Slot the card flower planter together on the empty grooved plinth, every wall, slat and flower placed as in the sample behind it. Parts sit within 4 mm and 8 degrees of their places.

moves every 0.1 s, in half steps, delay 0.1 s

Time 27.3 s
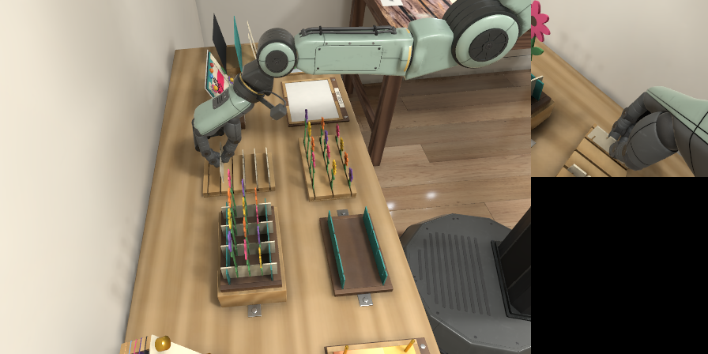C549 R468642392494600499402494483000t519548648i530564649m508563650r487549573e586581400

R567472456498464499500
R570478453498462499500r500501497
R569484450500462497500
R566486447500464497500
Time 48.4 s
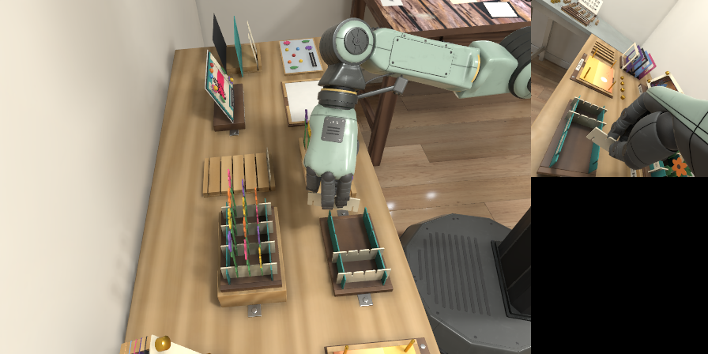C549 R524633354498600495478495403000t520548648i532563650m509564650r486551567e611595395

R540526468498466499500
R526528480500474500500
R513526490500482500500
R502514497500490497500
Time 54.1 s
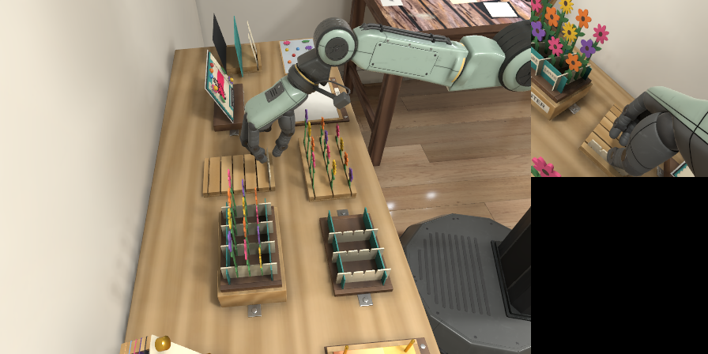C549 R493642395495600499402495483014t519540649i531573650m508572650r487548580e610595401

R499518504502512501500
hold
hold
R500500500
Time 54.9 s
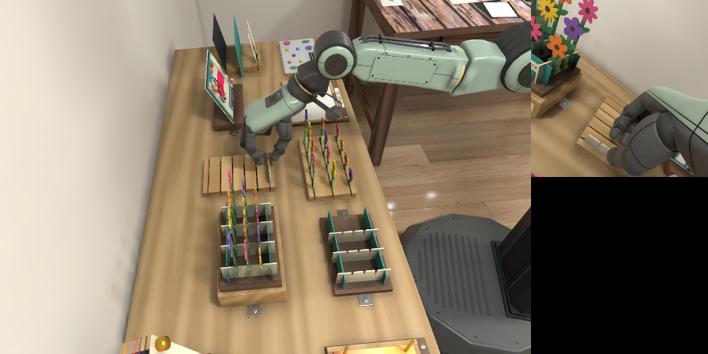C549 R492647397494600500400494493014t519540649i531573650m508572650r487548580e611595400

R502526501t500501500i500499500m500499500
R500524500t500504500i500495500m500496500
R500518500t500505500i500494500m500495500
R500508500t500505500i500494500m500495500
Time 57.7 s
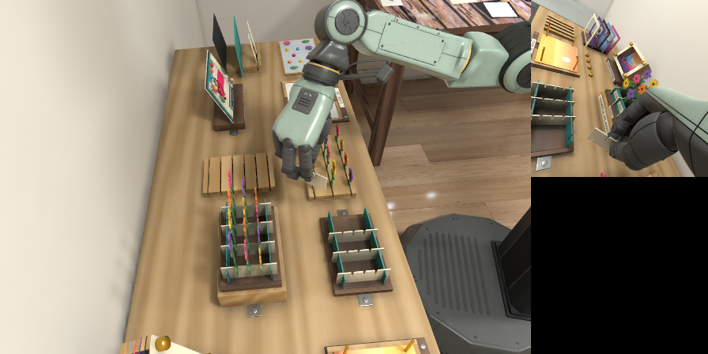C549 R512630368497600496447495415000t519548648i531563650m508564649r487552568e609594399

R546508473498464499500
R547510476500464500500
R546514477500464500500
R544520479500464497500
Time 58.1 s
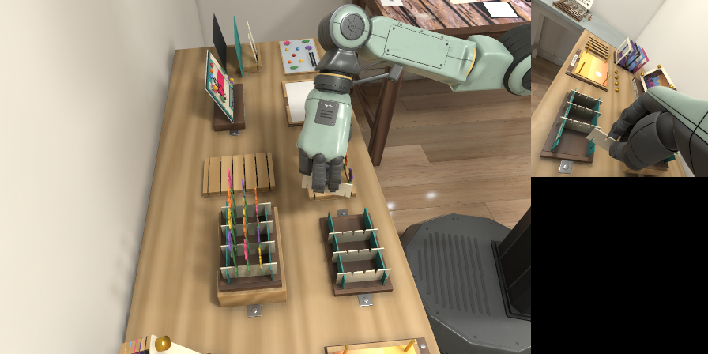C549 R522631362497600495472495404000t519548648i531563650m508564649r487552568e610595398

R542526482500464497500
R538530484498466499500
R527530488498472499500
R515528494501478498500
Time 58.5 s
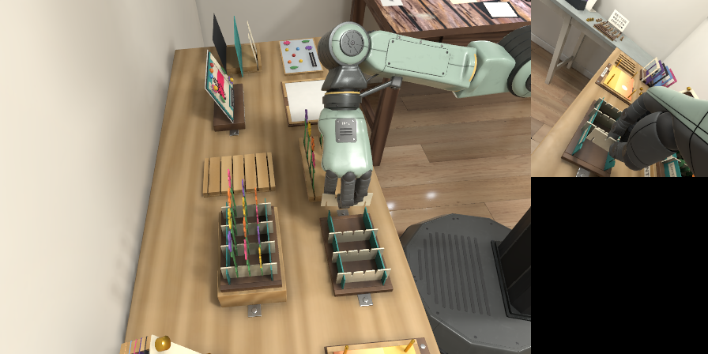C549 R531637358500600494498494400000t519548648i531563650m508564649r487552568e611595397

R505518496500486500500
hold
hold
hold
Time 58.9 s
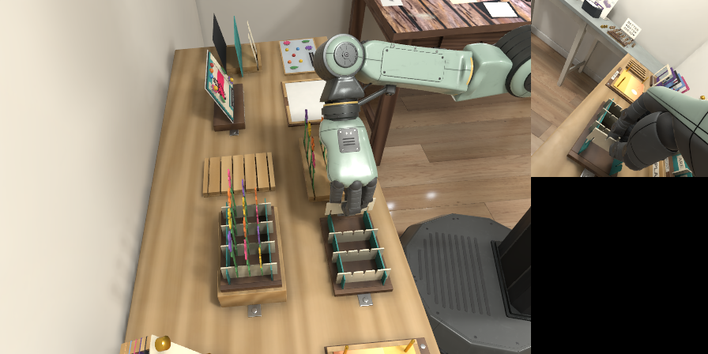C549 R532641358500600494507494400000t519548648i531563650m508564649r487552568e610594396

R499500502501504496500
R497504500502506494500
R498508499
R500510500
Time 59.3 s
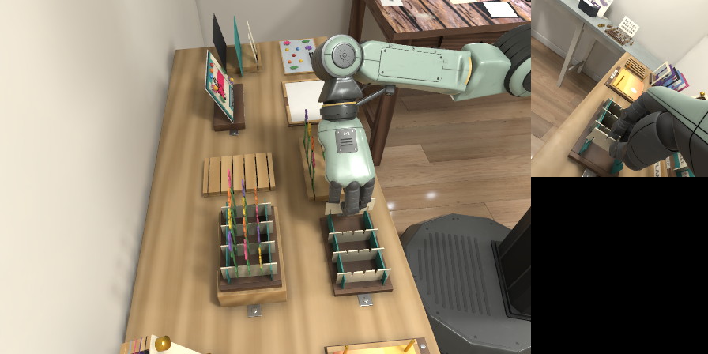C549 R532641358503600495504495400000t519548648i531563650m508564649r487552568e609594396

R502512501
R502516501
R500522500
R500526500
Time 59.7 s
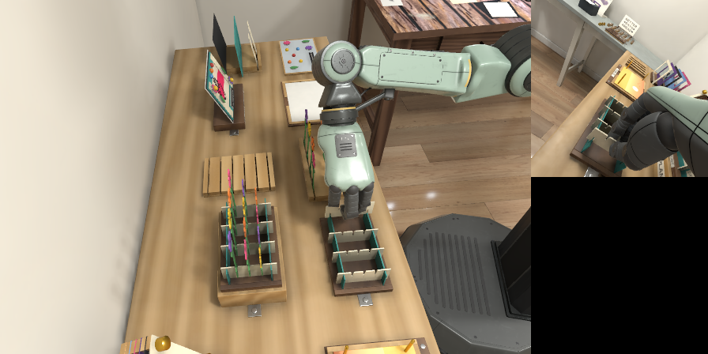C549 R532644358502600495504495400000t519548648i531563650m508564649r487552568e609594396

R500526500
R500526500t503519493i497489495m499491496
R502526501
R502522501
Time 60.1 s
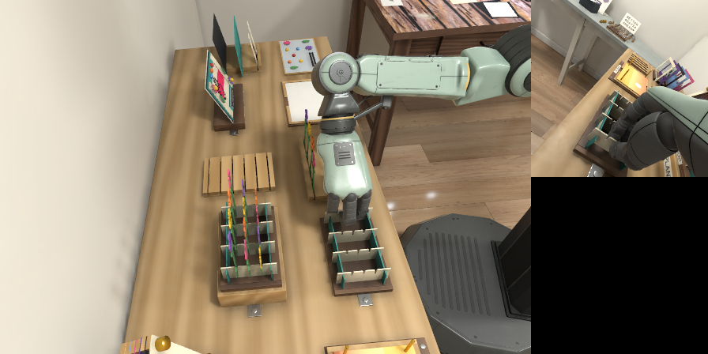C549 R532649358503600495504495400000t519548648i531563650m508564649r487552568e609594396

R500512500
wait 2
Rt501510497i498494498m500495498
R500500500t501500500i500499500m500499500
Rt500499500i500501500m500501500
hold
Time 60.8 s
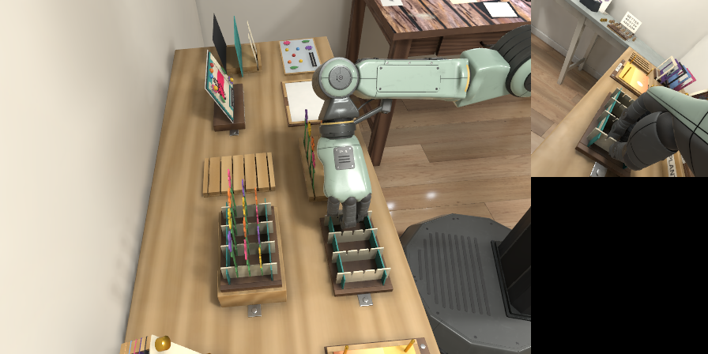C549 R532651358502600495504495400000t519547648i531564650m508565650r487552568e610594396

Rt500500499i500501499m500501499
Rt500499500i500501500m500501500
Rt500495500i500505500m500505500r500500501
Rt500493500i500507500m500506500r500498505
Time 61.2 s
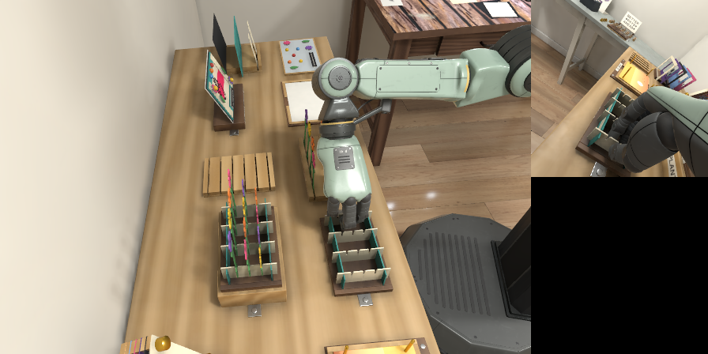C549 R532651358503600495504495400002t519545648i531566650m508566650r487552568e610594396

Rt500495500r500499506
R500496500t500498500r500499506
R500470500m500502501r500499506
R501442498m500502501r500498505
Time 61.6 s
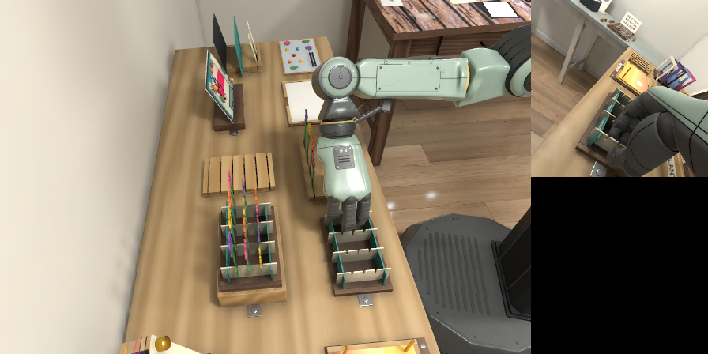C549 R532650358503600495504495400013t519540648i531572650m508572649r487550575e610594396

R500416500m500501500r500498504
R500406500r500499502
R500418500m500499500
R500440500
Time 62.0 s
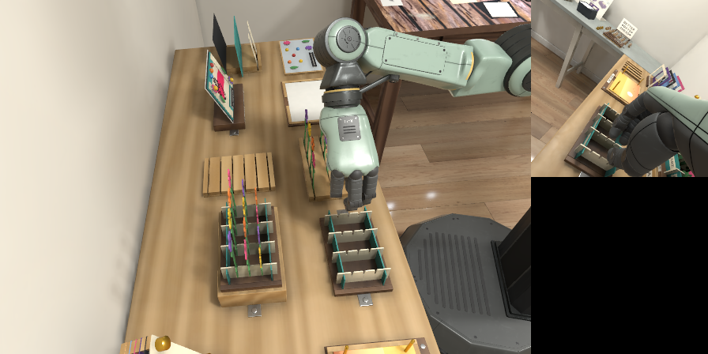C549 R532632358502600495504495400014t519540648i531572650m508573650r487548579e609594396

R498466499
hold
R500500500
hold
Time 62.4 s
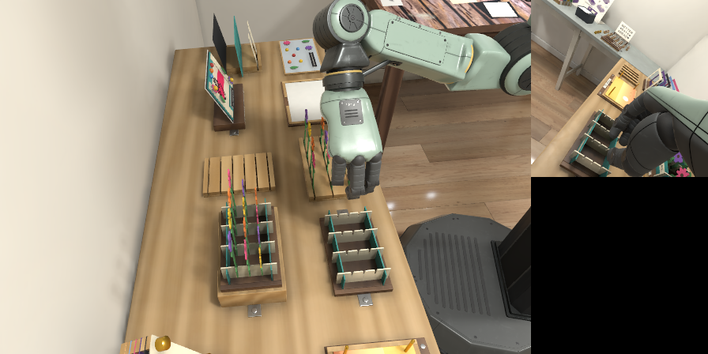C549 R532626358502600495504495400013t519540648i531572650m508572650r487548579e607593396

hold
Rt500496502i500506502m500498498
Rt499481504i498523504m499486485
Rt500463502i496538502m499479463
Rt501459498i492541497m499484453
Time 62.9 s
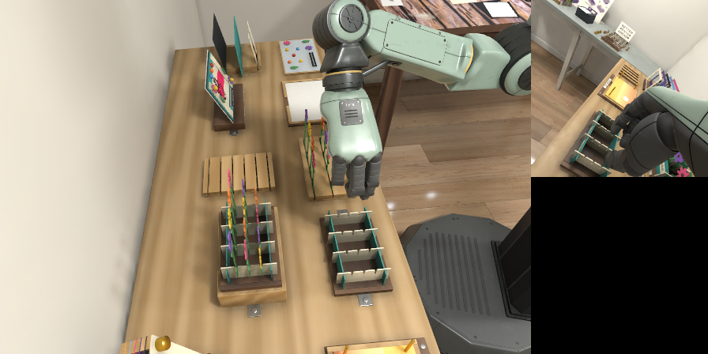C549 R532626358503600495504495400028t519528651i530588653m507562639r487548579e607593396

Rt501466496i494529495m501495462
Ri493515496m501500480
hold
Rm500501495
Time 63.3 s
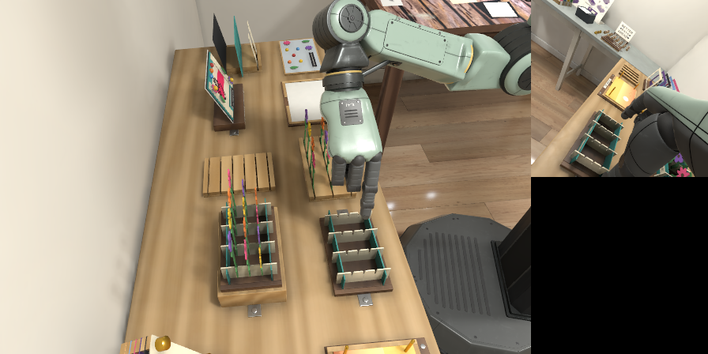C549 R532626358503600495504495400081t520488648i521625649m508551593r487548579e607593396

Rt500502501i499494502
R501500508500508500500t500505501i500491502
R502500517500516500500t500509501i500490501
R502500527499526502500t500510501i500491500
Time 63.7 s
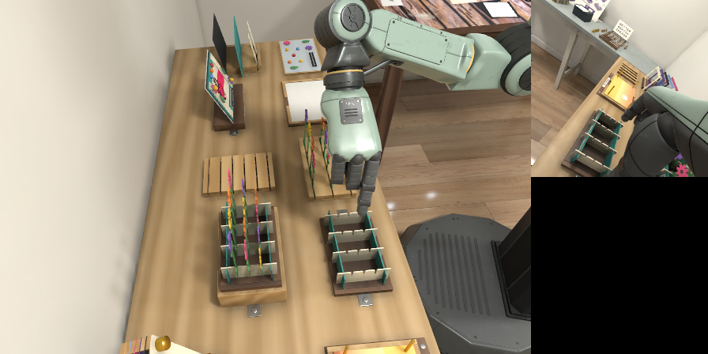C549 R532626359502600495500495400074t520491648i520617650m507552589r487548579e607593396

R502500537499534502500t500510500i500491500
R504502541499536502500t500510500i500490500
R504502541499536502500t500511500i500489500
R504502541499538502500t500511500i500489500
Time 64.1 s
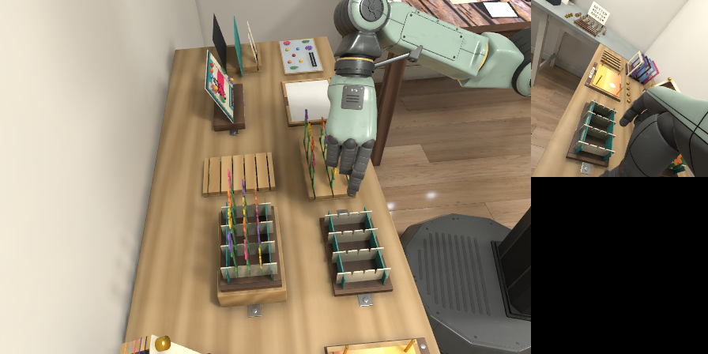C549 R533626367500600494475494403055t520505649i520605650m507552589r487548579e615596399

R502502540500538503500t500510500i500490500
R502502540502538501500t500510500i500490500
R502502540500538500500t500509500i500490500
R502504540499536502500t500509500i500489500
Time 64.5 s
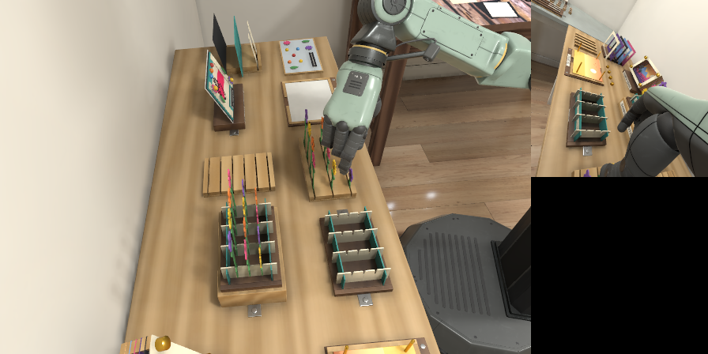C549 R533626376497600494448493415035t520517649i520592650m507552589r487548579e626599400

R505504539500536503500t500510500i500489500
R504504541500538503500t500510500i501489500
R502504540500538503500t500510500i500493500
R502506540502538501500t500511500i501493500
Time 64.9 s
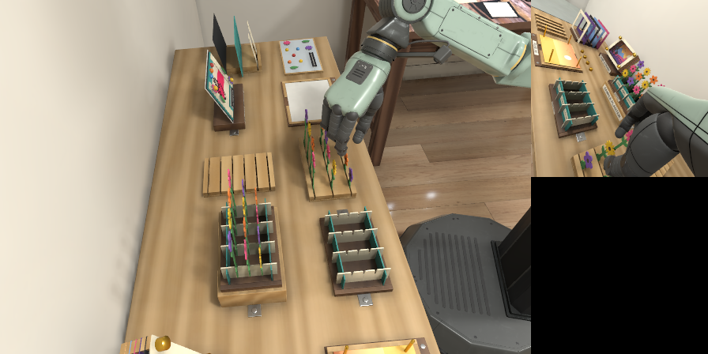C549 R534627385494600494426492433017t520529649i521578651m507552589r487548579e635601400

R503506538502538501500t500501499i500497499
R503508538499538502500t500506498i501489498m500500499r500500499
R503508538499538502500t500502500i500498500m500501500r500500501
R503512538500536503500
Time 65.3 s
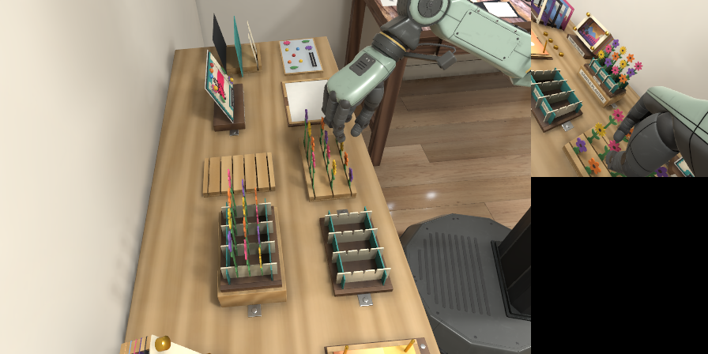C549 R534629394492600495410491458005t520537648i522570649m508552589r487548579e643601399

R502514537500536503500t500502501r500500501
R504520534502538501500t500504499i500496499r500500499
R504522531502538501500t500502500i500501500r500500499
R503528525500538503500
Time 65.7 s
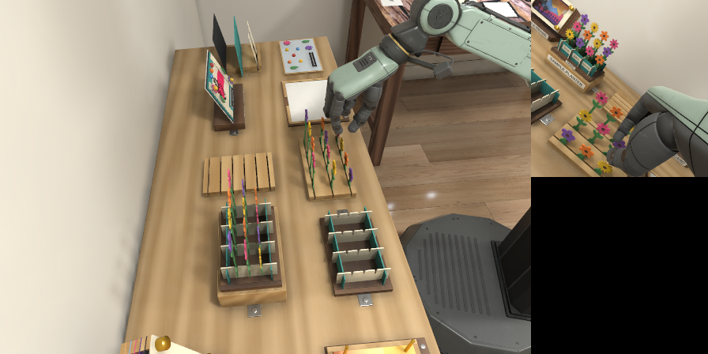C549 R535632402490599498402490485002t520540648i522570650m508553589r487548580e650601398

R501532521500536503500
R502530514500530500500
R501524506500524500500
R502514501
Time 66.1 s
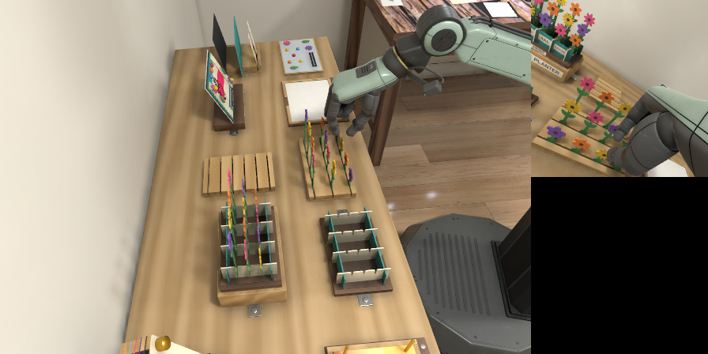C549 R535638406489599500401489510004t520540649i521572650m508553589r487548579e655601397

R501504498502504501500
R500500500
hold
hold
R500506500
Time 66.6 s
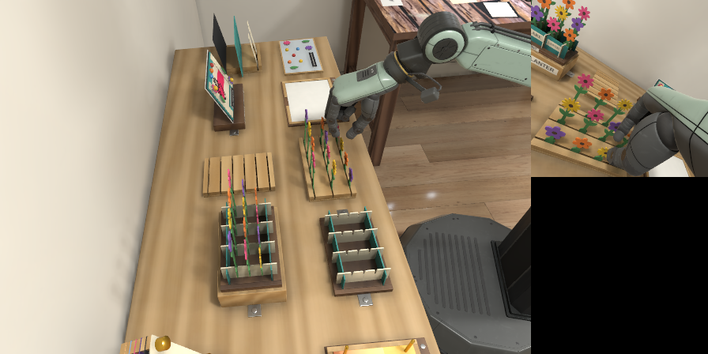C549 R535640406488599501402488514004t520540649i521572650m508553589r487548579e657601397

R500516500
R500524500
R500530500t500501500i500499500
R502528501t500505500i500496500
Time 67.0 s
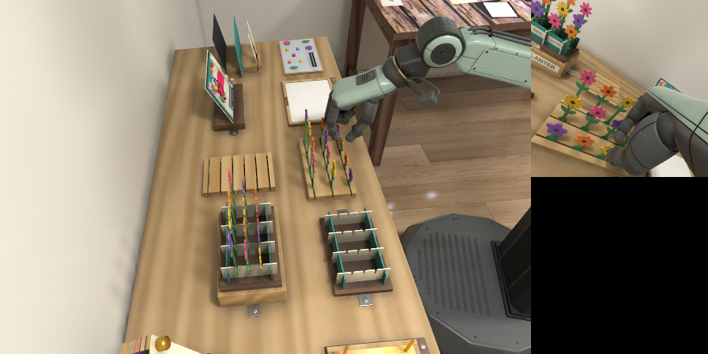C549 R535643406488599501402488514004t520540649i521572650m508553589r487548579e657601397

R500520500i500495500
R500508500t500505500i501495500
R500502500t500505500i501495500
Rt500505500i501495500
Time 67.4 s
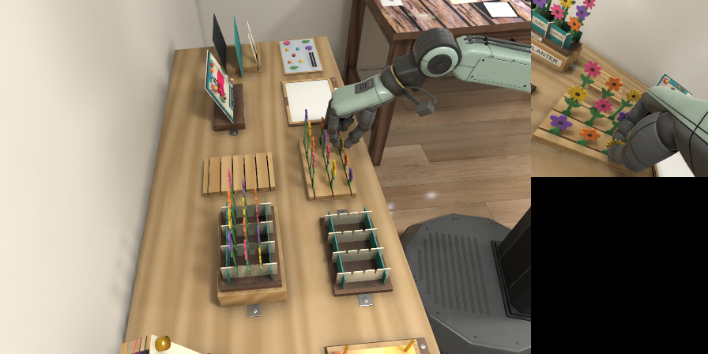C549 R535647406488599501402488514000t520545649i522568650m508553589r487548579e658601397

Rt500502499i500497499
Rt500506497i501493497m500499499r500500499
R500498500t501512495i502488495m500500496r500500496
R500494500t501515495i502486495
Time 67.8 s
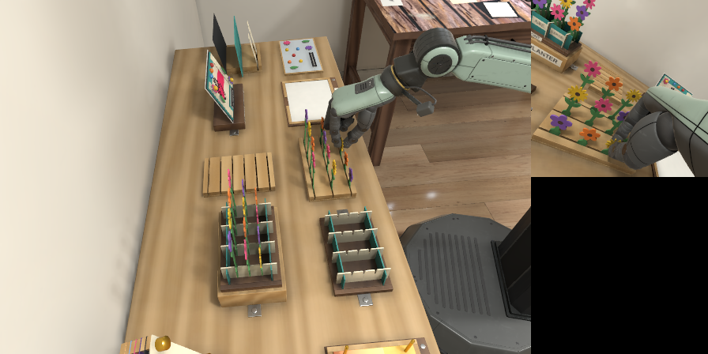C549 R535647406488599501402488514000t520547649i522564650m508553589r487548579e658601397

R500480500i502487495m501500496r500500496
R500464500m501500496r500500497
R499440494t502513495r500500497
R500420487m500500496r500501497
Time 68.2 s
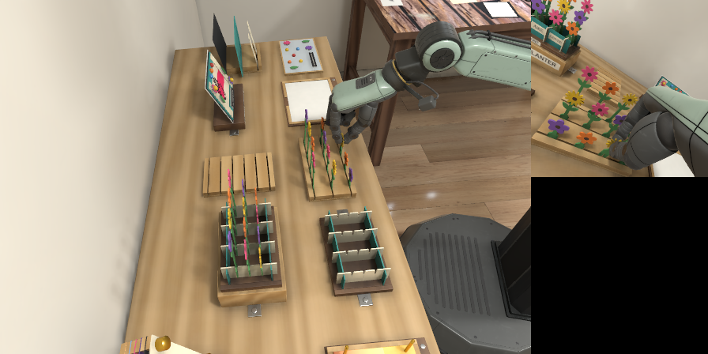C549 R535643406488599501402488514000t519548648i522564650m508553584r487548574e657601397

R500418467
R503428441m500500496r500501497
R504452420
R505480405m500501497r500501497
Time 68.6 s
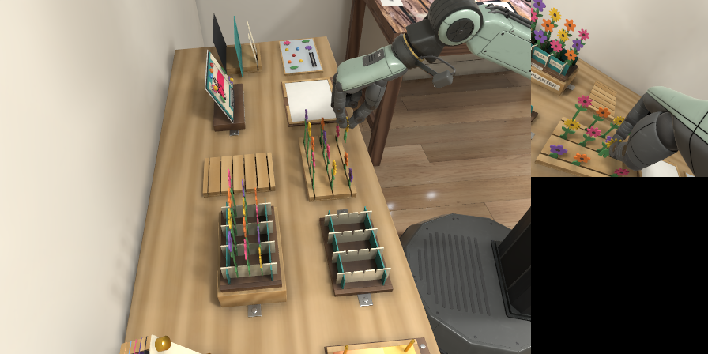C549 R536626399488599501402488514000t520548648i522564650m508553579r487549571e654601398

R506498398
R505504395
R504506397m500500499r500501499
R506506398
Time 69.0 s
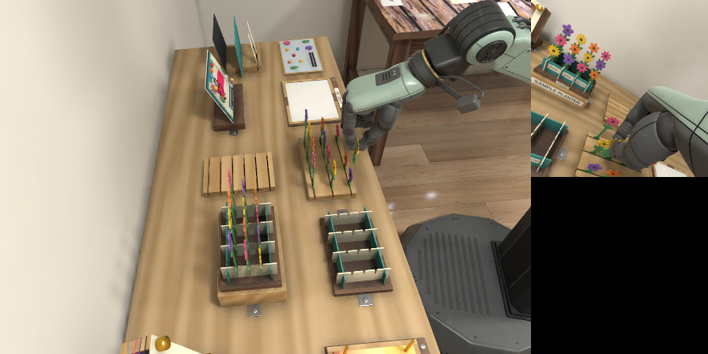C549 R537624377488599501402488514000t520548648i522564650m508554577r487550568e651601400

R507506396
R507506396
R506508398
R507510399
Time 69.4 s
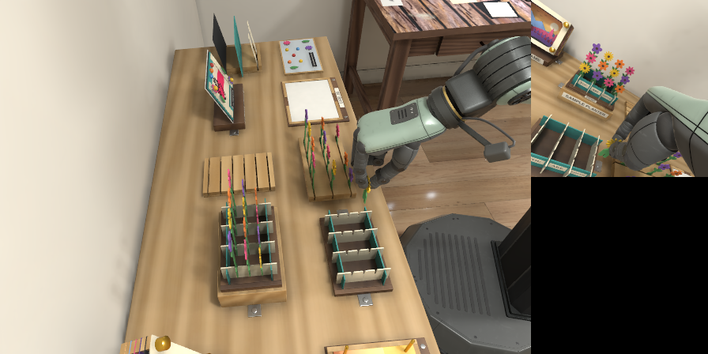C549 R538625354488599501402488514000t520548648i522564650m508554576r487551567e644601397

R508518402
R507528406
R504536432
R502538461
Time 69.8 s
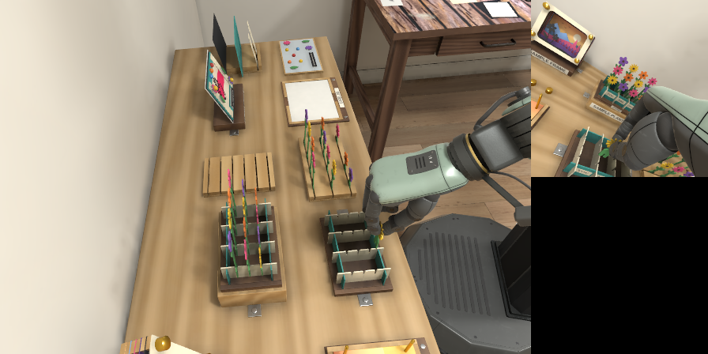C549 R539629332488599501402488514000t520548648i522564650m508554576r487551567e636600389

R501526486
R501510498
hold
hold
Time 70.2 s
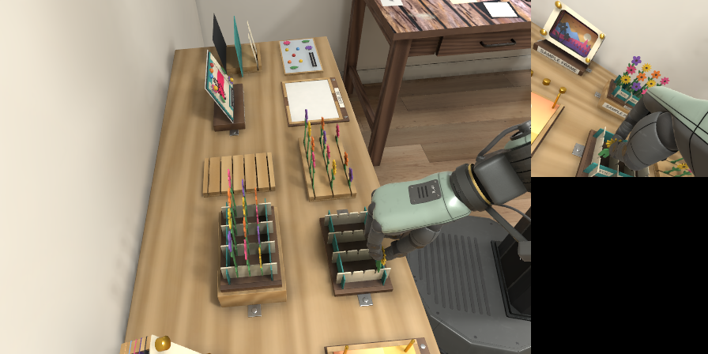C549 R540635327488599501402488514000t520548648i522564650m508554576r487551567e635600387

R497500500500496500500
R497502500499494502500
R499506502
R502510501
